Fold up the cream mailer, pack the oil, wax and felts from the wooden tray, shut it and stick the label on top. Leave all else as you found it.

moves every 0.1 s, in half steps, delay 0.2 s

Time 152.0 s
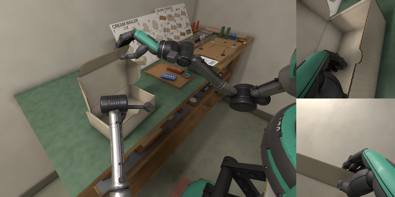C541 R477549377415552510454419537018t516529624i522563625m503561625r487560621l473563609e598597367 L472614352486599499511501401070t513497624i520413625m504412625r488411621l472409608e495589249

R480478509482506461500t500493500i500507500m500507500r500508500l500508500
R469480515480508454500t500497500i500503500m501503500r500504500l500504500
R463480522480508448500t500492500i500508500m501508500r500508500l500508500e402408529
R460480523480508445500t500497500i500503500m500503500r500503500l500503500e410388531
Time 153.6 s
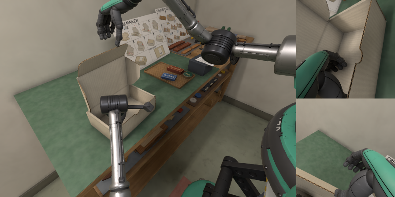C541 R468541383483598492422492562056t515511624i521583625m504583625r487583621l473585609e563550381 L472614352486599499511501401070t513497624i520413625m504412625r488411621l472409608e495589249

R512526490t500498500m500502500r500502500
R514526488t500497500i500502500m500502500r500502500l500501500
R514528488t500497500i500502500m500503500r500503500l500502500
R514530488m500502500r500502500l500501500
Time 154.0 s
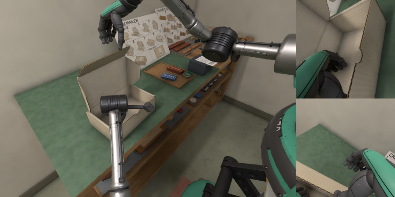C541 R471544382488599491422496563062t515508624i521585625m504585625r487585621l473588609e563548381 L472614352486599499511501401070t513497624i520413625m504412625r488411621l472409608e495589249

R512534490t500499501m500501500
R508538491t499501501m500499500r500499500
R500546497
R490550505t499500500i500498500m500498500r500498500l500499500
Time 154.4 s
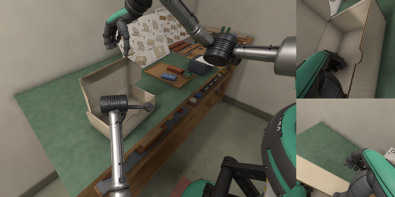C541 R475548378488599491422496563068t515504624i521586625m504587625r487587621l473589609e566553383 L472614352486599499511501401070t513497624i520413625m504412625r488411621l472409608e495589249

R483552512t500508500i500495500r500494500l500494500
R479554516t500510500
R476552516t501511500i500496500m500499500
R476548516t500512500i500495500m500496500r500498500l499499500
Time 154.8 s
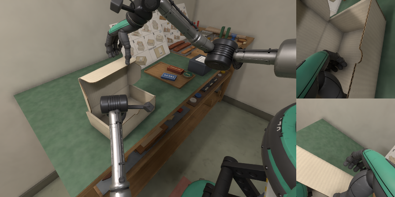C541 R474556379488599491422496563064t515505625i521583625m504585625r487583621l473584610e568558383 L472614352486599499511501401069t513497624i520413625m504412625r488411621l472409608e495589249

R476538516l500497500
R475528518t500512500i500493500m500496500l500496500
R475522518t500513499i499492500m500496500r500498500l500495500
R474520519t501514498i499491499m500495499l500499500
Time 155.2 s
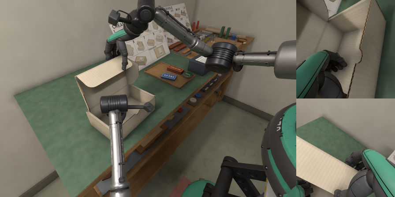C541 R471563381488599491422496563055t515511625i521580625m504582625r487581621l473581609e569560382 L472614352486599499511501401069t513497624i520412625m504412625r488411621l472409608e495589249

R468520522t501516498i500491499m500495499r500498500l500499500
R463520528t501517498i500490499m500495500r500498500
R459522530t501518497i500489499m500495500r500498500
R460522528t501520497i500489499m500495500r500498500l500498500
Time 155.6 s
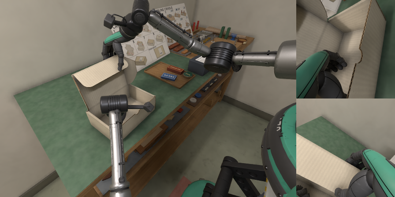C541 R467565385488599491422496562048t515514624i521577625m504577625r487579621l473579609e567560381 L472614352486599499511501401069t513497624i520413625m504412625r488411621l472409608e495589249

R472518521t501521496i500489498m500495499r500497500
Rt502523496i500489498l500497500
Rt502524495i499489498m500497500r500497500l500497500
Rt502526494m500497500r500497500l500497500
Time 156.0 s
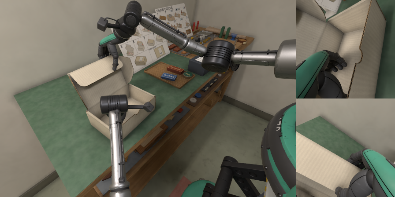C541 R462568389488599491422496562041t515516624i521572625m504572624r487576622l473578609e564558379 L472614352486599499511501401070t513497624i520413625m504412625r488411621l472409608e495589249

R490506505t502527494i499489498r500497500l500496500
R478510515t502528493i500488497m500497499r500497499
R468516522t503529493r500497499
R474512519r500497500l500496500
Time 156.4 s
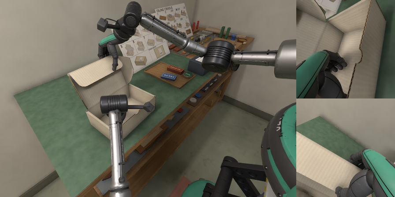C541 R461568389488599491422496562039t515517625i521571625m504571625r487572621l473577609e564558379 L472614352486599499511501401070t513497624i520413625m504412625r488411621l472409608e495589249

Rt502522495i500493499r500499500l500497500
R496496502t500507499i500499500m500501500r500501500l500499500
R501490499t499500500i500501500l500501500
R504488496t500499500i500502500m500502500r500502500l500502500
